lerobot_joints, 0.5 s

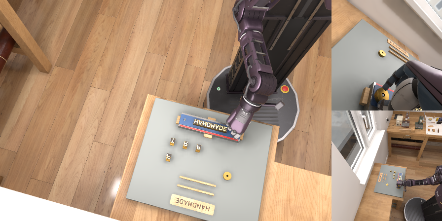R joints -18 11 0 116 -14 -66 41, 362 -249 61, 4 -1 -100, 84 -54 4, 9, tips 8 24 104, 14 54 105, 6 37 53, -8 36 47, -18 35 42. Torso joints 834. Base. Camera 661 -484 1071, -35 0 -94, 0 100 0
{"j1.pos": -17.6, "j2.pos": 10.5, "j3.pos": 0.4, "j4.pos": 115.7, "j5.pos": -13.9, "j6.pos": -66.5, "j7.pos": 40.6, "grip.pos": 11, "thumb_x.pos": 8.4, "thumb_y.pos": 24.5, "thumb_z.pos": 103.8, "index_x.pos": 13.9, "index_y.pos": 54.3, "index_z.pos": 104.8, "middle_x.pos": 5.5, "middle_y.pos": 37.5, "middle_z.pos": 53.1, "ring_x.pos": -8.2, "ring_y.pos": 36.4, "ring_z.pos": 47.0, "little_x.pos": -18.4, "little_y.pos": 35.1, "little_z.pos": 42.3, "t1.pos": 834.1, "forward.pos": 0.0, "left.pos": 0.0, "turn_left.pos": 0.0}

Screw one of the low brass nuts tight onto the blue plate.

{"j1.pos": -16.5, "j2.pos": 10.7, "j3.pos": -1.4, "j4.pos": 115.1, "j5.pos": -17.7, "j6.pos": -69.9, "j7.pos": 46.6, "grip.pos": 0, "thumb_x.pos": 20.7, "thumb_y.pos": 61.5, "thumb_z.pos": 83.9, "index_x.pos": 20.1, "index_y.pos": 20.5, "index_z.pos": 84.9, "middle_x.pos": 5.5, "middle_y.pos": 37.0, "middle_z.pos": 53.8, "ring_x.pos": -8.2, "ring_y.pos": 36.6, "ring_z.pos": 47.0, "little_x.pos": -18.0, "little_y.pos": 34.7, "little_z.pos": 42.7, "t1.pos": 834.6, "forward.pos": 0.0, "left.pos": 0.0, "turn_left.pos": 0.0}
